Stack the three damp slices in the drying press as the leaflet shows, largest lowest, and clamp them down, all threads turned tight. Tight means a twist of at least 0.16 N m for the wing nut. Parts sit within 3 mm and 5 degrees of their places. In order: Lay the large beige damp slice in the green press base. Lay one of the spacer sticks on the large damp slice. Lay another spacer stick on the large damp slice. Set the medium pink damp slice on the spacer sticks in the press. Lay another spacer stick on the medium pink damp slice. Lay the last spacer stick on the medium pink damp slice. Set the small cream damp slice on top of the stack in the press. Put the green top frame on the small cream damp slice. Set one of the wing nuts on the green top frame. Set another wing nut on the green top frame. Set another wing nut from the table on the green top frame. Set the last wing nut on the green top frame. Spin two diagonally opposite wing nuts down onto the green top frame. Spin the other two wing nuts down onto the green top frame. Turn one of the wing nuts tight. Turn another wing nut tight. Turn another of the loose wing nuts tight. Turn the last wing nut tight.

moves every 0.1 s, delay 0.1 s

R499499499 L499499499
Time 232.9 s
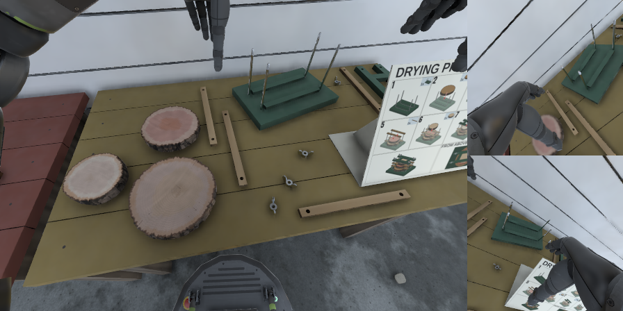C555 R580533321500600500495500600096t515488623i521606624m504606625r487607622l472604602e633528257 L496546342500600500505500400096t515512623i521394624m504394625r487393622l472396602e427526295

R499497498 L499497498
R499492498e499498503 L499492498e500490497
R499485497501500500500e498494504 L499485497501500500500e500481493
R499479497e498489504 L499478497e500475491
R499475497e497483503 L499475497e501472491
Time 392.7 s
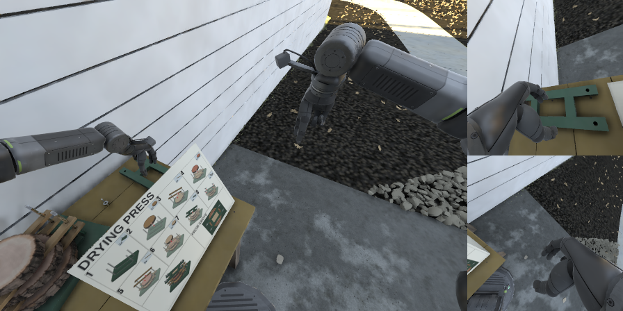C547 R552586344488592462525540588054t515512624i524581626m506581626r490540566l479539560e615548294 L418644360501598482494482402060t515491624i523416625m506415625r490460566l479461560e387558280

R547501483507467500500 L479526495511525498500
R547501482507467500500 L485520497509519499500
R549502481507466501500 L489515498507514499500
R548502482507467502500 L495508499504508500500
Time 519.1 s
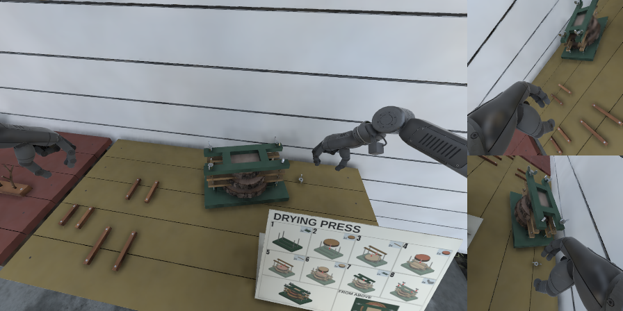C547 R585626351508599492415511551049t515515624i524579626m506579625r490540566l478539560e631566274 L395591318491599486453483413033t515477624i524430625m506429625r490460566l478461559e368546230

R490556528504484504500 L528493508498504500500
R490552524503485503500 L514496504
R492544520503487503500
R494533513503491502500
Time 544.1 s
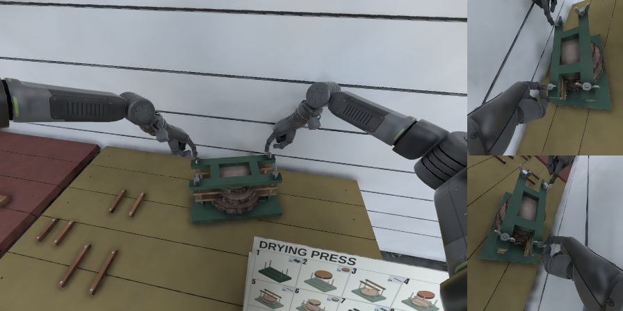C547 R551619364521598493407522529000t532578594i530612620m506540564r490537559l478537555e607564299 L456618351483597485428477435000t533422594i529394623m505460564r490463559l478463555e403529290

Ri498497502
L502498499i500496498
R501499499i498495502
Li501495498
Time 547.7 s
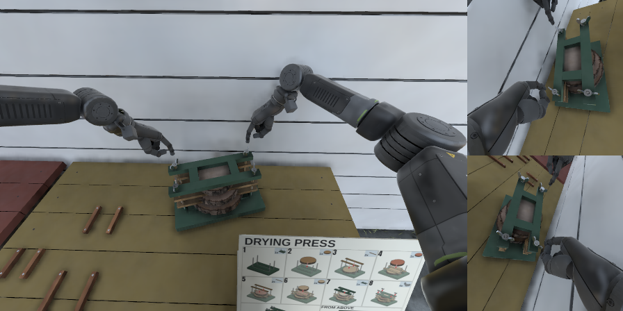C547 R530611370522597496404522514000t532578594i529609622m506540564r490537559l478537555e589561309 L438610342486597483439478424000t533422594i529390621m505460564r490463559l478463555e390523274

R477499502501496500500 L482499488500495500500 B500500478
R479499502500496500500 L484498488500496500500 B500500479
R481498502500496500500 L485499488500496500500 B500500481
R482499501500496500500 L486499490500497501500 B500500483
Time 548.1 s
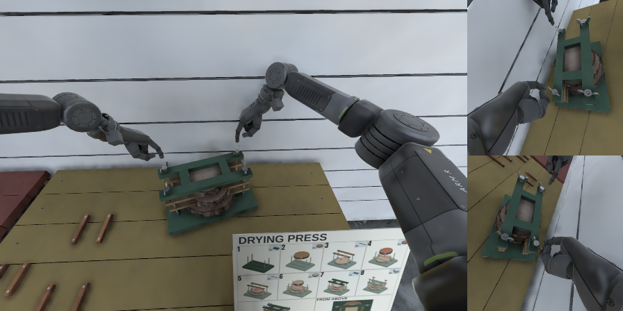C547 R521611372522597498403522509000t532578594i529609622m506540564r490537559l478537555e580561312 L431610337487598482444478420000t533422594i529390621m505460564r490463559l478463555e386523268

R484499500501496500500 L489499490500497501500e495498490 B500500485
R487499500500497500500 L491498492500497500500e496498492 B500500487
R491499500500498500500 L493498493 B500500489
R493499499 L495498495500498500500 B500500492
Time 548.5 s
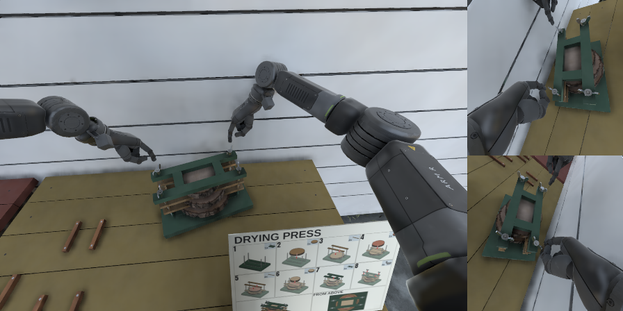C547 R515611372523597499403523504000t532578594i529609622m506540564r490537559l478537555e574561313 L426610334488598482448478418000t533422594i529390621m505460564r490463559l478463555e383523263

R496499499501499500500 L497500496 B500500495
L499499497
hold
R501499499
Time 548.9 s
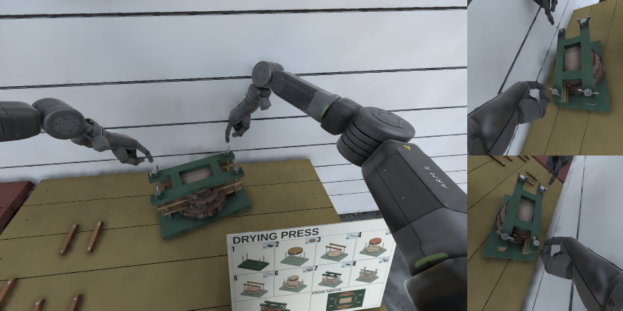C547 R513611372523597500403523503000t532578594i529609622m506540564r490537559l478537555e572561313 L425611333488598481449478417000t533422594i529390621m505460564r490463559l478463555e382523262

hold
hold
R495506496 L496506496
R489512494 L492513494500501500500
R491517494 L492517494
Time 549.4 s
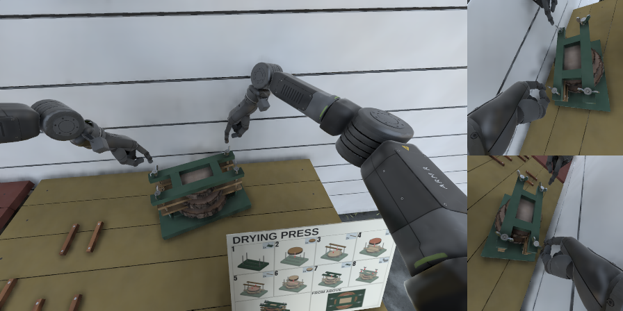C547 R511612372523597500403523503000t532578594i529609622m506540564r490537559l478537555e572561313 L424612332488597481449478417000t533422594i529390621m505460564r490463559l478463555e382524262

R497516497 L497516498
R506512501 L505512502
R512507503 L511506505
R515502502 L514502504
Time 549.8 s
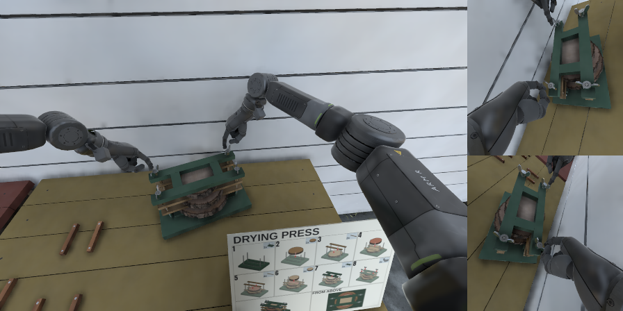C547 R510618371523597500403523503000t532578594i529609622m506540564r490537559l478537555e571565313 L423618332488598481448478418000t533422594i529390621m505460564r490463559l478463555e382526263

R515500499 L515500502
R514499494 L515499497
R513499491 L514498493
R511499488 L513498490
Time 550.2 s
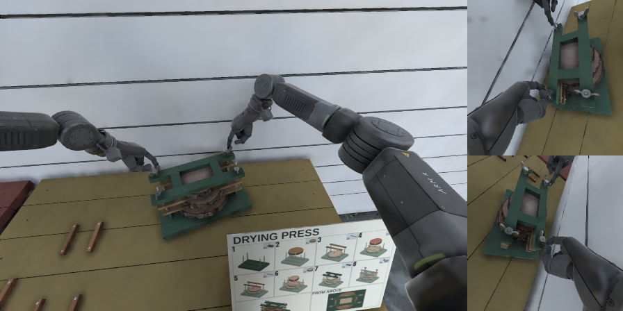C547 R516619371523597500403523504000t532578594i528613620m506540564r490537559l478537555e575565312 L429619333488597481448478417000t533422594i527392622m505460564r490463559l478463555e385525267

R508499486i501496501 L511499487i502498499
R504499485 L507499485
R500499484i502496501 L503499484i503500500
R495499485 L497499485
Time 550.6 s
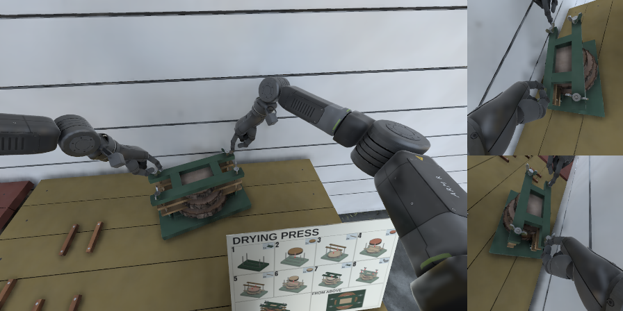C547 R518619366523597500403523504000t532578594i527609621m506540564r490537559l478537555e581566310 L431619328488598482448478417000t533422594i528388620m505460564r490463559l478463555e385523266

R491499487e501498500 L493499486
R488499491i502500500 L490499489i501504501
R487498495i502501500 L488499492i500505502
R486498498 L487499496
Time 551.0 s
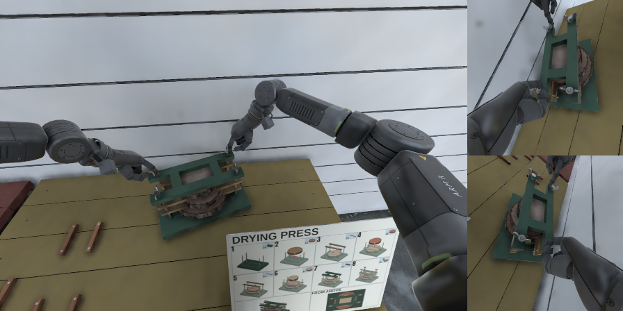C547 R514619363523597500403523504000t532578594i528605623m506540564r490537559l478537555e582566311 L428619324488598482448478417000t533422594i531387620m505460564r490463559l478463555e382523261

R487499502i502504499 L486500500
R488499506 L487499504i498505502
R491499509i501505498 L489499508
R494499512i500505498 L492499511i497503501
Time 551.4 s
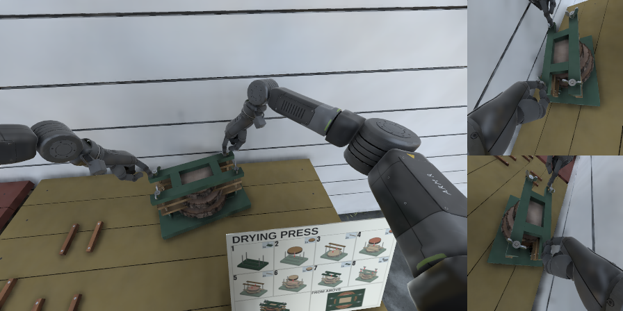C547 R509619364523597499403523503000t532578594i531606623m506540564r490537559l478537555e577566312 L423619325488598481448478418000t533422594i531391622m505460564r490463559l478463555e379526259

R498499514i499506498 L496499513
R502499514500501501500i499506498 L500499514i497500500
R507499512i498504498 L504499513i497498500
R511499510i497502499 L508498512
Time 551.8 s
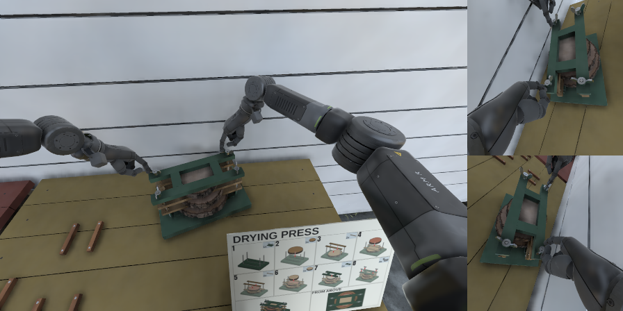C547 R509619369522597499403522503000t532578594i532612620m506540564r490537559l478537555e571566313 L422619330488597481448478418000t533422594i529395623m505460564r490463559l478463555e381527261

R513499508i496500500 L511498509i498496499
R515499504i496500500 L514498506i498497499
R516499500i497498501 L516499502i499497499
R515499496 L516499498i501496499
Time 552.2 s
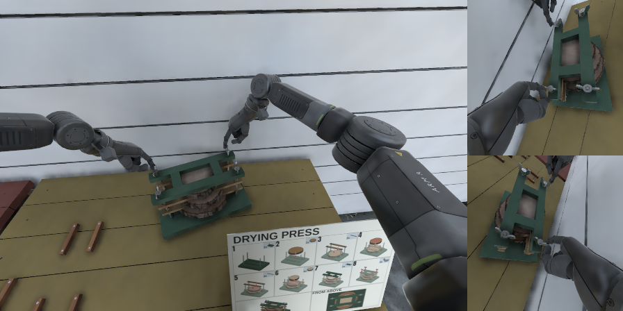C547 R513619372522598499403522504000t532578594i529616618m506540564r490537559l478537555e572565313 L426619333488597481448478418000t533422594i526395623m505460564r490463559l478463555e384525266

R514499492 L515499493i502495498
R512499489i499495502 L513498490
R509499486i500494503 L511498487i503495498
R505499485i501493503e513498497 L507499485i503495498
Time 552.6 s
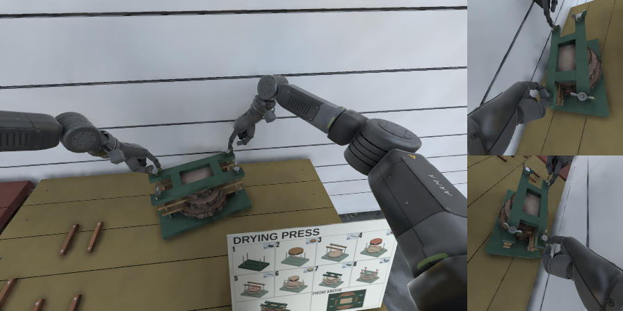C547 R518619369522598499403522504000t532578594i526616619m506540564r490537559l478537555e578566311 L431619331488598481448478417000t533422594i526390622m505460564r490463559l478463555e386523267

R500500483i501493503 L502499483i503497498
R495499484i502492503 L497499484i504499499
R492499486i502494502 L494499486i504502500
R489499489i503497501 L491499489i503504501
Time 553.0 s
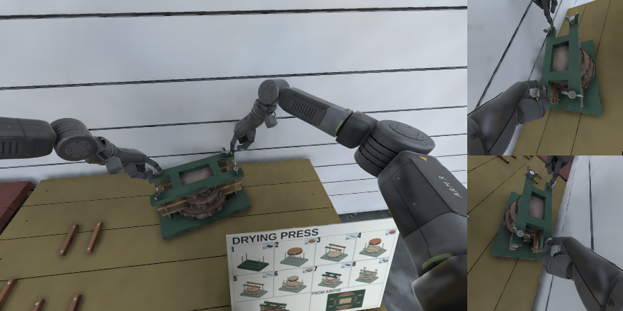C547 R517619364522598499403522505000t532578594i526606623m506540564r490537559l478537555e582566310 L430619326488598482448478417000t533422594i529384619m505460564r490463559l478463555e384522264

R487499492i504499500 L488499492i501505502
R486499497 L487500495i500506503
R486499501 L487500499i499506503
R488499505i502504499 L487499504i498506503
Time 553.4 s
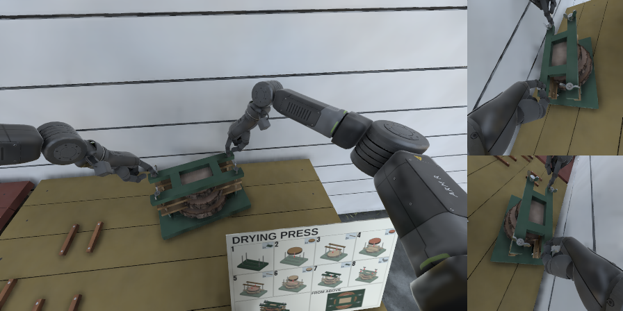C547 R512619363522598499403522504000t532578594i529602624m506540564r490537559l478537555e580566311 L426619324488598481448478418000t533422594i532386619m505460564r490463559l478463555e381524260

R490499508i502508498 L488499508
R494499512i501509497 L491499511i497504502
R497499514i500508497 L495499513i497503501
R501499514i499505498 L500499514
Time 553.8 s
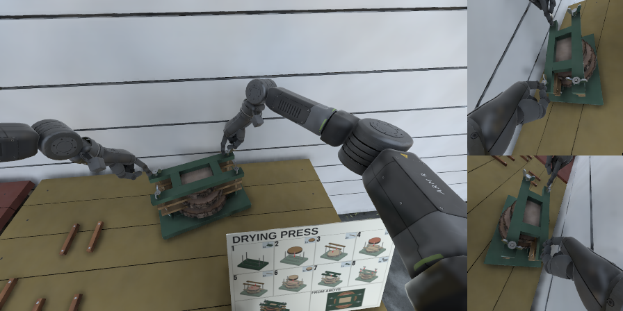C547 R508619366522598499403522504000t532578594i532607622m506540564r490537559l478537555e574566313 L422619327488597481447478418000t533422594i531392622m505460564r490463559l478463555e380526260

R505499513i498504499 L504499513i497499500
R510499511 L508499511i497497499
R513499509i497501500 L511498510i497496499
R514499505i496500500 L514498506
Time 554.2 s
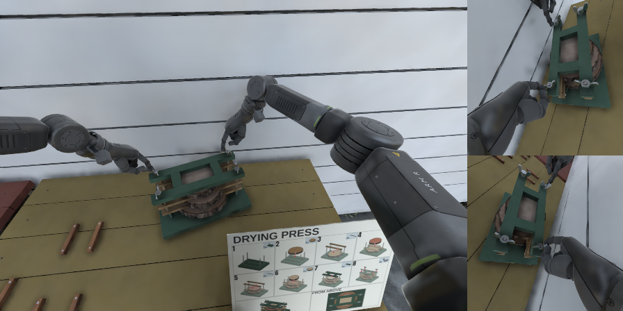C547 R510619371522598499403522503000t532578594i532613620m506540564r490537559l478537555e571566313 L423620332488597481448478418000t533422594i528395623m505460564r490463559l478463555e382526264

R515499501 L515498503i499495498
R516499497i497498501 L516499498i500495498
R515499493i497496502 L515499494i501494498
R512499489i498495502 L513499490i502494498
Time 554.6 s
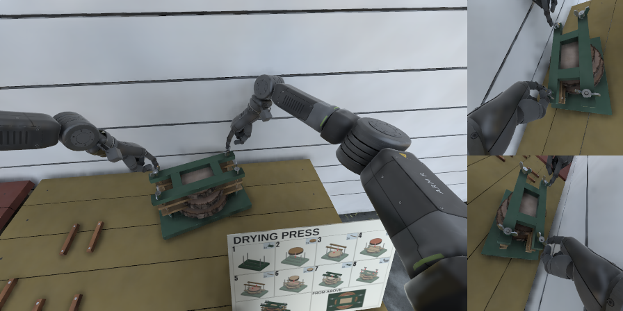C547 R515619372522598499403522504000t532578594i528616619m506540564r490537559l478537555e574566312 L428620333488597481448478418000t533422594i525392622m505460564r490463559l478463555e386524268

R510499487i499492503 L510498487
R506500485i500492503e514499497 L507499485
R502500484i501493503 L503499484i503499500
R497499484i502495502 L498499485i503501500
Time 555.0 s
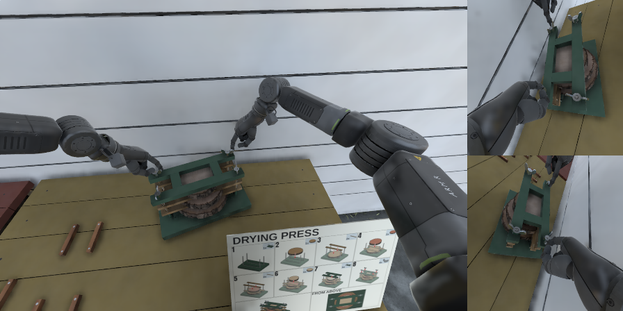C547 R518620367522598499403522504000t532578594i525610621m506540564r490537559l478537555e580567311 L431620329488598481448478417000t533422594i526386620m505460564r490463559l478463555e386521267

R494499486 L495499486i503503501
R495499490i503499500 L496499490i503505502
Ri503500500 Li503504502
R500499498i504501499 Li502505502
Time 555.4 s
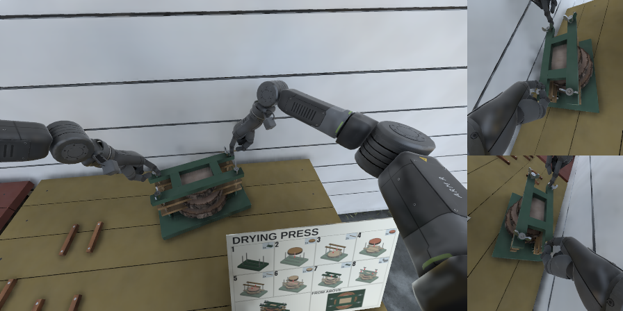C547 R516620363522598499403522504000t532578594i526605623m506540564r490537559l478537555e583567310 L430619325488598482448478417000t533422594i530385619m505460564r490463559l478463555e384521263

Ri504502499 Li501505502
Ri503503499 Li500505502
Ri502504499 Li499506502
R499499498i502505498 L499499498i498506502
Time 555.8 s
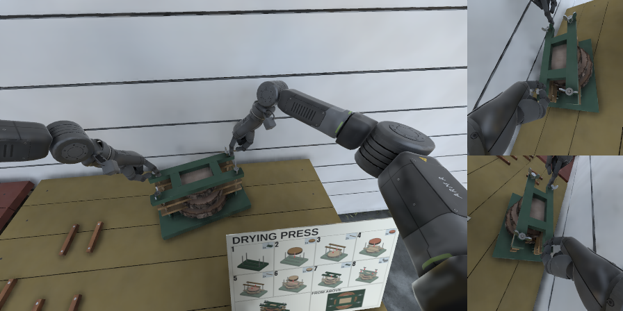C547 R516620363522598499403522504000t532578594i529605623m506540564r490537559l478537555e583567310 L430620325488598481448478417000t533422594i531388620m505460564r490463559l478463555e383522263

R494499496i501505498 L494499496i498506502
R489498495i501506498 L489499495
R486498497 L487499496i498504501
R486498501i500505498 L486499499
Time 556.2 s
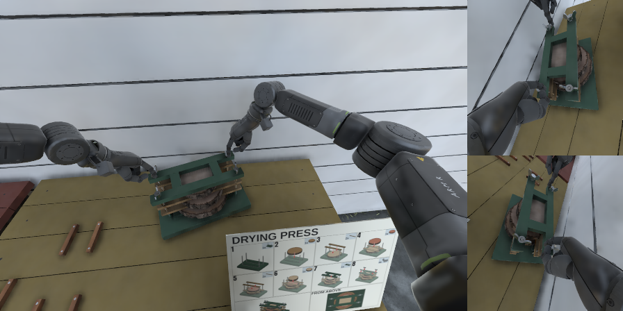C547 R513620362522598499403522504000t532578594i530608622m506540564r490537559l478537555e581567310 L427620324488598481448478418000t533422594i530391621m505460564r490463559l478463555e382522261

R488499505 L487499504i498503501
R490499509 L489499509i497503501
R494499512i499504498 L493499511i497501501
R497499513 L496499513i497499500
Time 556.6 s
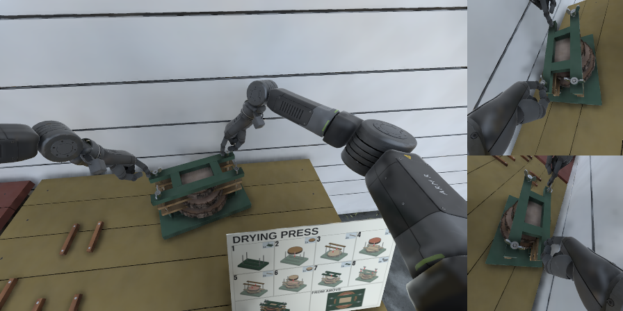C547 R509620364522597499403522504000t532578594i530611621m506540564r490537559l478537555e576567312 L423620325488598481448478418000t533422594i530394622m505460564r490463559l478463555e380525260

R501499513i498502499 L500499514
R505499513i498501500 L504499513i498497499
R509499511i498501500 L509499511
R512499509i497500500 L512499509i500496499
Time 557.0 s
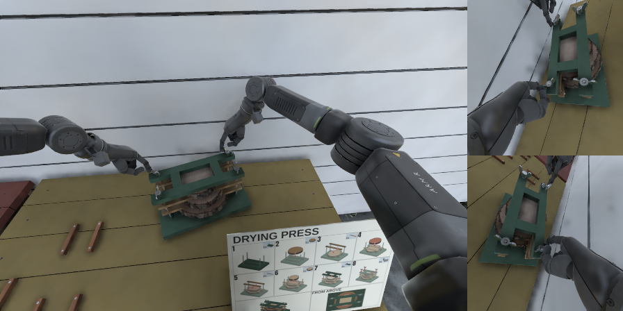C547 R509620370522598499403522503000t532578594i530614619m506540564r490537559l478537555e571566313 L422620331488597481448478418000t533422594i527395623m505460564r490463559l478463555e382526263

R514499505i497498501 L514498506i500495498
R516499502 L515498502i501494498
R516499497 L515499497
R515499493i499496502 L515499493i503494498
